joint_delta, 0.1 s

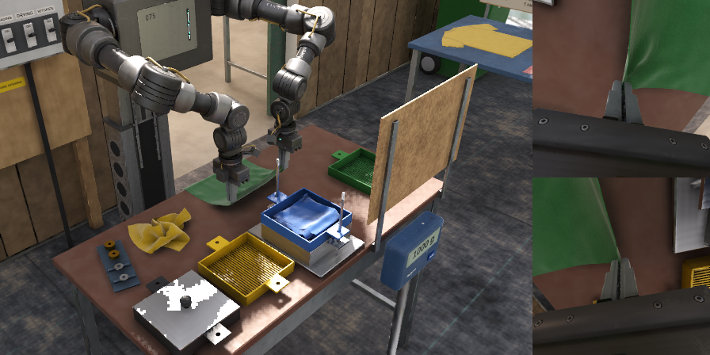R joints 86 8 -119 91 -60 -4 84, 489 -86 72, 0 0 -100, 100 -1 0, 2. L joints 86 20 -119 100 -60 -9 78, 474 164 69, 0 0 -100, -100 1 0, 2. Torso joints 829. Base. Camera 1505 -1012 1049, -57 61 -55, 72 69 1

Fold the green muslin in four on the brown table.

R500500500497500501498498 L500498500493500503495498 B500500500
